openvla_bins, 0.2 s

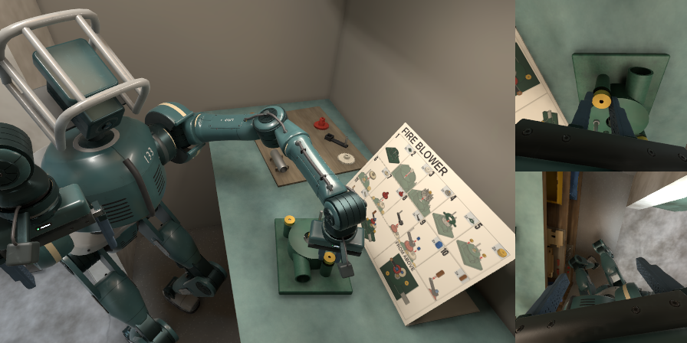R -293 138 489, -1 74 67, -81 39 -44, 110. L 172 202 741, 5 62 79, -97 -14 17, 27. Base. Camera 733, 1 -75 -67

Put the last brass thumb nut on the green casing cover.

128 128 128 128 128 128 255 129 128 128 128 174 170 0 128 128 128
